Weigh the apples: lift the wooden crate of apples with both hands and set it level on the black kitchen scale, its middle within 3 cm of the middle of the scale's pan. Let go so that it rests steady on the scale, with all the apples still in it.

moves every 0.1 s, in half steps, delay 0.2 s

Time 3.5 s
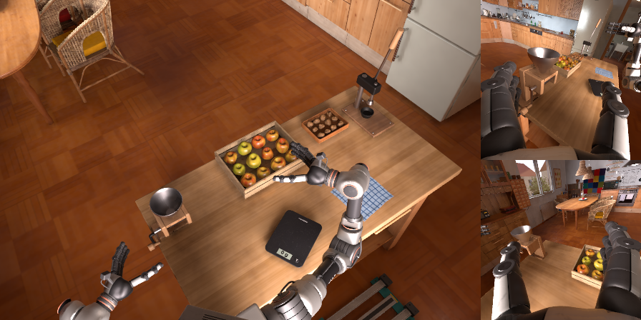C553 R526757443412507547547503588126t500425645i523574647m500574647r477574647e580834395 L402784371547507588588490454126t500576645i523426647m500426647r477426647e341851293

hold
R500498500 L500498500
R500492500e500492500 L500492500e500492500
R500482500e500482500 L500482500e500482500
R500474500e500474500 L500474500e501474498
R501468498e498468499 L501468498e501468498
R500462500e500462500 L500460500e500460500
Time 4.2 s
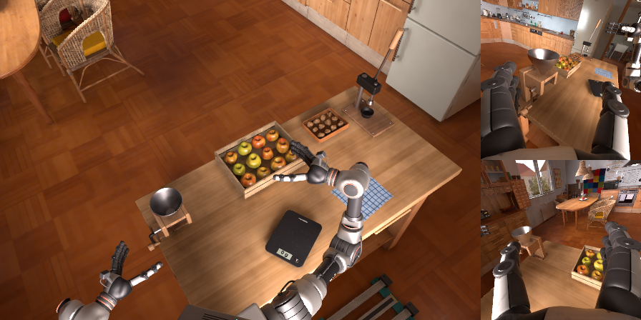C553 R526755443412507547547503588126t500425645i523574647m500574647r477574647e580831395 L402782371547507588588490454126t500576645i523426647m500426647r477426647e341849293

R500454500e502454501 L500454500e498454503
R500446500e506446501 L500448500e496448507
R500452500e502452501 L500452500e498452503
R500458500e500458500 L500456500e500456500
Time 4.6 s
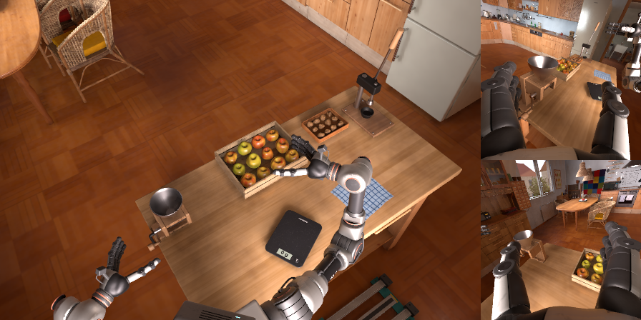C553 R526745443412507547547503588126t500425645i523574647m500574647r477574647e581820395 L402772371547507588588489454126t500576645i523426647m500426647r477426647e341838294

R500460500e500460500 L500460500e501460498
R500458500e500458500 L500460500e500460500
R500458500e500458500 L500458500e499458502
R500460500e500460500 L500460500e500460500
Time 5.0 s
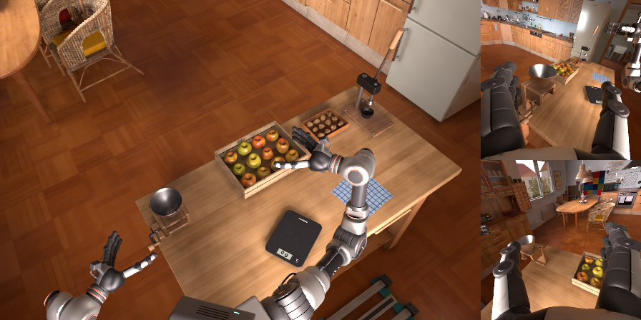C553 R526736443412507547547503588126t500425645i523574647m500574647r477574647e581813395 L402763371547507588588489454126t500576645i523426647m500426647r477426647e341831294

R500462500e498462499 L500462500e501462498
R500460500e500460500 L500460500e500460500
R500460500e500460500 L500460500e500460500
R500462500e498462499 L500462500e501462498
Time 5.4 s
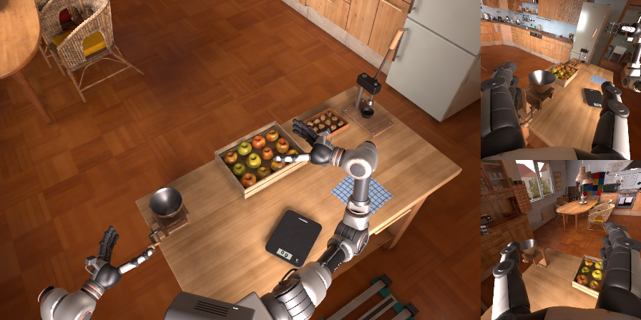C553 R526726443412507547547503588126t500425645i523574647m500574647r477574647e581801395 L402753371547507588588490454126t500576645i523426647m500426647r477426647e341819294

R500460500e500460500 L500458500e500460500
R500460500e500460500 L500458500e500460500
R500458500e500458500 L500458500e500458500
R500456500e500456500 L500458500e500458500
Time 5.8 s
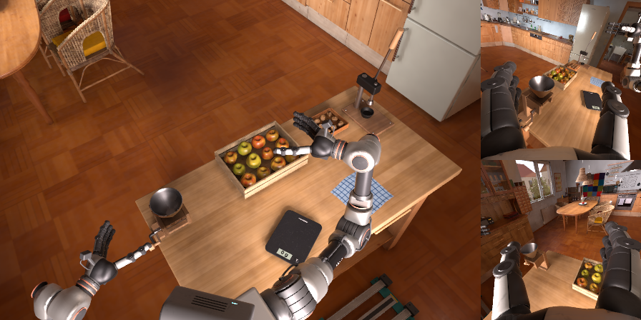C553 R526718443412507547547503588126t500425645i523574647m500574647r477574647e581795395 L402745371547507588588490454126t500576645i523426647m500426647r477426647e341813294

R500458500e499458502 L500460500e501460498
R500460500e500460500 L500460500e501460498
R500460500e500460500 L500458500e500458500
R500460500e500460500 L500460500e500460500
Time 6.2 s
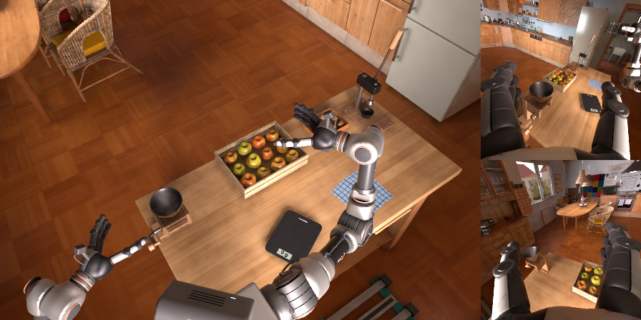C553 R526708443412507547547503588126t500425645i523574647m500574647r477574647e581783395 L402735371547507588588490454126t500576645i523426647m500426647r477426647e341801294

R500460500e500460500 L500462500e500462500
R500460500e500460500 L500460500e500460500
R500460500e500460500 L500458500e500458500
R500460500e500460500 L500458500e500458500
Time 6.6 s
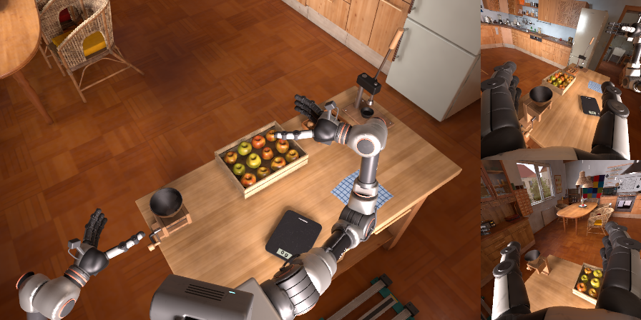C553 R526699443412507547547503588126t500425645i523574647m500574647r477574647e581774395 L402726371547507588588490454126t500576645i523426647m500426647r477426647e341792294

R500458500e500458500 L500458500e500460500
R500458500e500458500 L500460500e501460498
R500464500e497464501 L500464500e503464495
R500472500e494472499 L500472500e503470490
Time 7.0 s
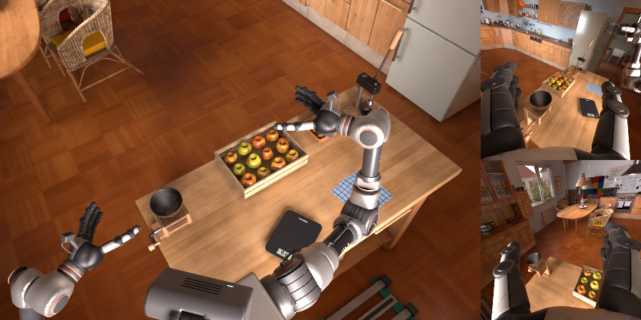C553 R526691443412507547547503588126t500425645i523574647m500574647r477574647e581768395 L402718371547507588588490454126t500576645i523426647m500426647r477426647e341786294

R500478500e496478500 L500478500e501478494
R500486500 L500486500e501486498
hold
hold
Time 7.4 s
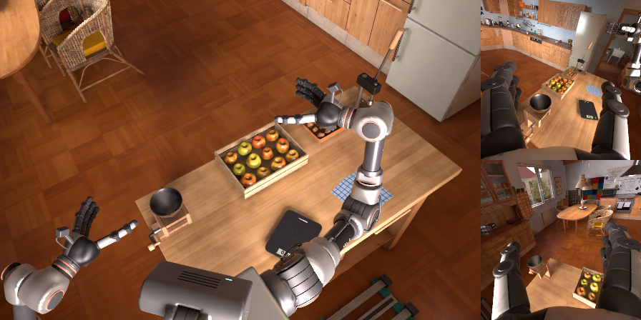C553 R526684443412507547547503588126t500425645i523574647m500574647r477574647e580761395 L402711371547507588588490454126t500576645i523426647m500426647r477426647e341778293

hold
B500497500
B500491500
R502500501 B500482499
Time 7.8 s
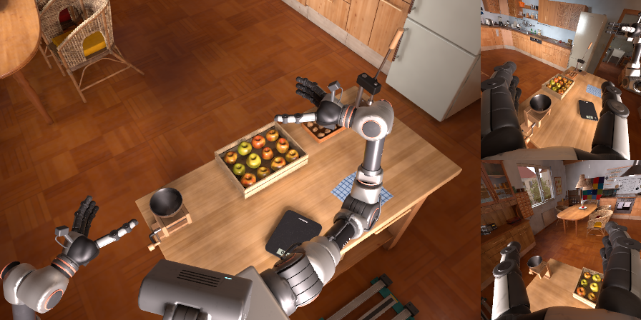C553 R526684443412507547547503588126t500425645i523574647m500574647r477574647e580761395 L402711371547507588588490454126t500576645i523426647m500426647r477426647e341778293

B500473498
B500465498
B500458498
B500452497
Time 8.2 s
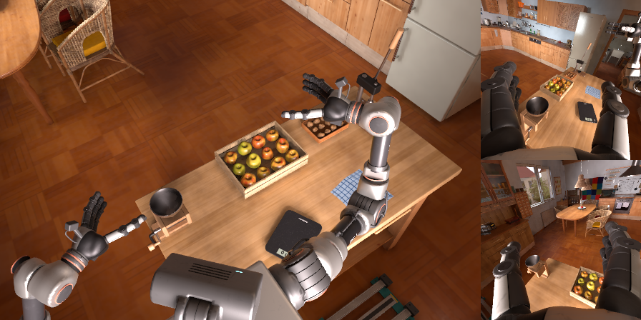C553 R536684448412507547548503588126t500425645i523574647m500574647r477574647e590760401 L411711377547507588588489453126t500576645i523426647m500426647r477426647e351778300

B500446497
B501441497
B501437497
B500433496
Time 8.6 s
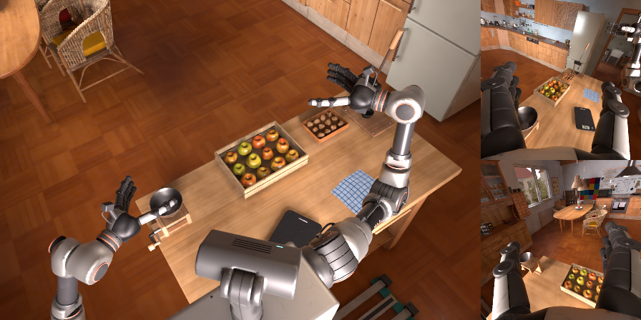C553 R557684460413507548548503587126t500425645i523574647m500574647r477574647e611760412 L432711390548507587587489453126t500576645i523426647m500426647r477426647e371778313

B501431496
B502430496
B501431496
B501432496
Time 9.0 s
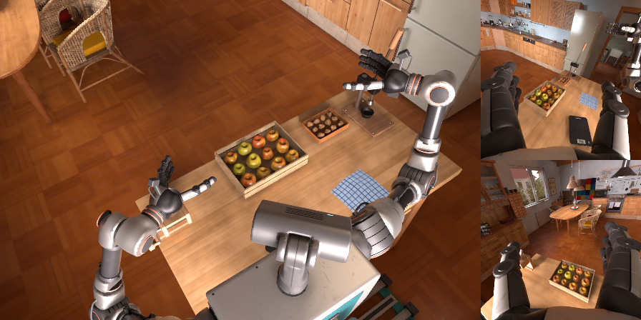C553 R581684474413507549549503587126t500425645i523574647m500574647r477574647e630760423 L456711405549507587587490452126t500576645i523426647m500426647r477426647e390778326

B502434497
B502437497
B502441497
B502446497
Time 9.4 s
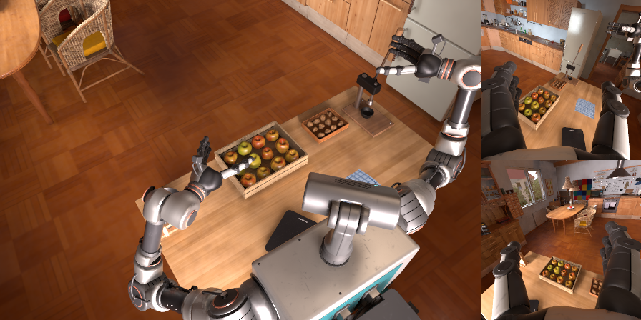C553 R608684489414507550550503586126t500425645i523574647m500574647r477574647e657760438 L482711422550507586586490451126t500576645i523426647m500426647r477426647e415778344

B502452497
B502459498
B501466498
B501474498
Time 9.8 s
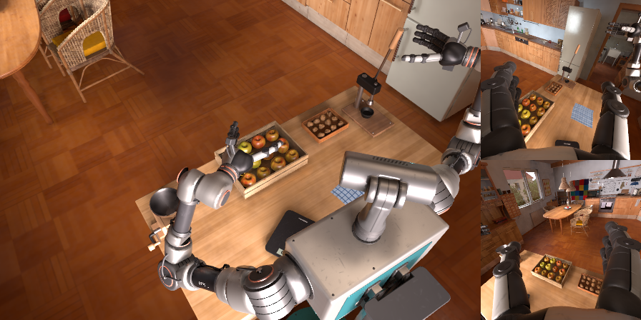C553 R629684501414507551551504586126t500425645i523574647m500574647r477574647e678760450 L502711435551507586586490450126t500576645i523426647m500426647r477426647e436778358

B501482499
B500491500
hold
hold
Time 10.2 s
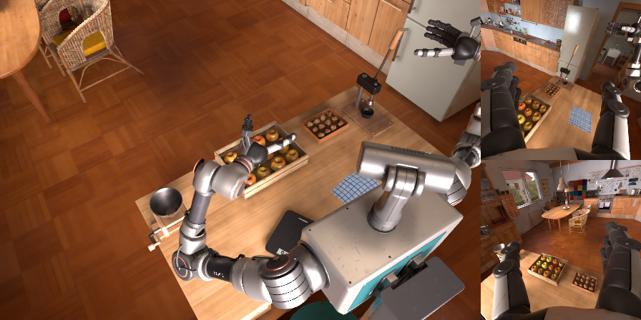C553 R639684507414507551551504586126t500425645i523574647m500574647r477574647e690760456 L512711441551507586586490450126t500576645i523426647m500426647r477426647e447778365

hold
hold
hold
hold
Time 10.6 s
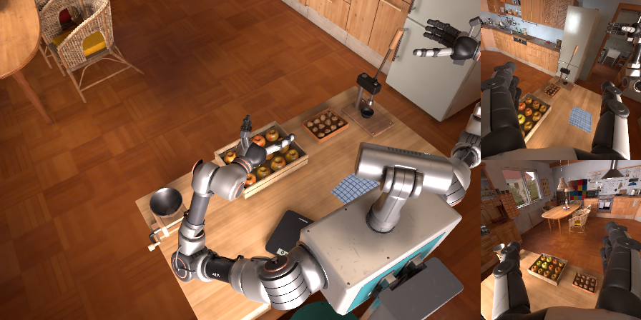C553 R637684506414507551551503586126t500425645i523574647m500574647r477574647e690760456 L510711440551507586586489450126t500576645i523426647m500426647r477426647e446778365

hold
hold
hold
R487518502498500499500t500505500i500495500m500495500r500495500 L494514506498498499500t500494500i500506500m500506500r500506500
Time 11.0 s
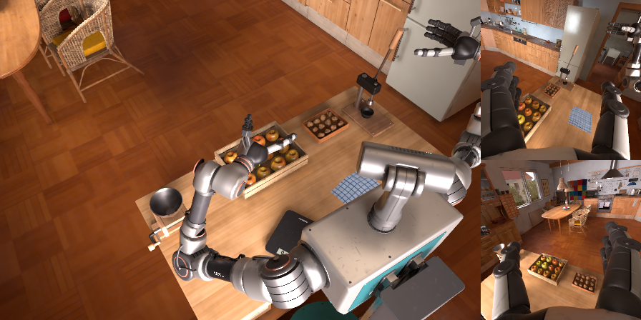C553 R638684506414507551551503586126t500425645i523574647m500574647r477574647e690760456 L511711440551507586586490450126t500576645i523426647m500426647r477426647e446778365

R476540509497500498500t500511500i500489500m500489500r500489500 L490530513496496500500t500489500i500511500m500511500r500511500
R462562515495502497500t500511500i500489500m500489500r500489500 L485548522493494501500t500488500i500512500m500512500r500512500
R449576517494502494500t500510499i500489499m500489499r500489499 L480562528491492500500t500490500i500511500m500511500r500511500
R443582516492502493500t500507499i500489499m500489499r500489499 L475568527491490500500t500492500i500511500m500511500r500511500
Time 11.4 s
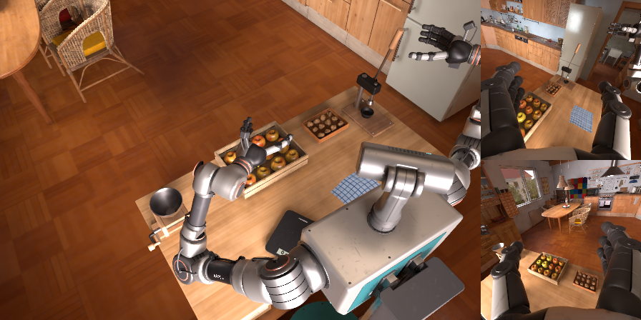C553 R633692508415509551552505585113t500433646i523564647m500564647r477564647e687766455 L509717443549510587587488452113t500567645i523436647m500436647r477436647e447781362

R443584516492502493500t500506500i500489500m500489500r500489500 L475568527491490500500t500494500i500511500m500511500r500511500
R445584515492500493500t500506500i500488500m500488500r500488500 L478566527491490500500t500494500i500511500m500511500r500511500e519532471
R447584516491500495500t500507500i500487500m500487500r500487500 L478566527491488500500t500494500i500511500m500511500r500511500
R446586518491502495500t500508500i500488500m500488500r500488500 L479568529489488499500t500493499i500511500m500511500r500511500
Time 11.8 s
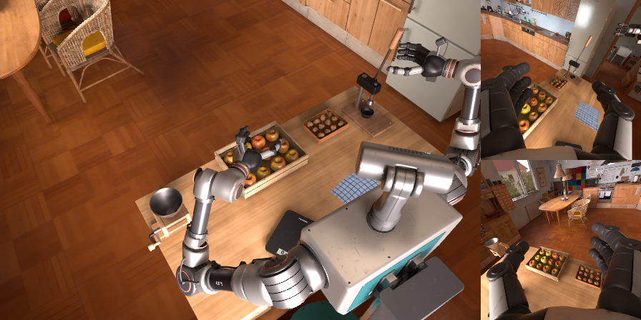C553 R621710512416516552553507584093t500441645i523551647m500551647r477551647e682777451 L504732449543515589590484459092t500559646i523449647m500449647r477449647e450789354

R446586518492502493500t500509499i500488500m500488500r500488500e474542481 L479568529489490499500t500492499i500511500m500511500r500511500
R446584518491502492500t500510499i500488500m500488500r500488500e473538482 L477568528489490499500t500491500i500512500m500512500r500512500
R446584518491502492500t500510500i500488500m500488500r500488500 L475568527490488501500t500490500i500512500m500512500r500512500
R447584516492502493500t500511500i500488500m500488500r500488500 L477568528490488501500t500489500i500512500m500512500r500512500
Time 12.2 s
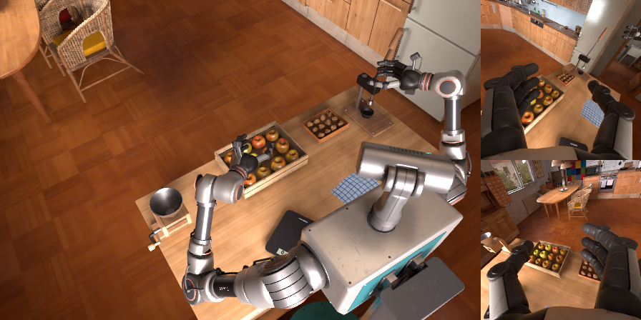C553 R609729516417523551555510583070t500449645i523537647m500537647r477537647e676787447 L499747456536522591593481468072t500551645i523461647m500461647r477461647e454794349

R447584516491502495500t500511500i500488500m500488500r500488500 L480568528489488499500t500490500i500512500m500512500r500512500
R448586519490502494500t500511500i500489500m500489500r500489500 L480568528489488499500t500490500i500513500m500513500r500513500
R448586519491502492500t500512500i500495500m500495500r500495500e473526487 L478570527488488500500t500488500i500506500m500506500r500506500e519518495
R448586519491502492500t500512500i500496500m500496500r500496500e469526489 L477570528488488500500t500488500i500506500m500506500r500506500e522518498
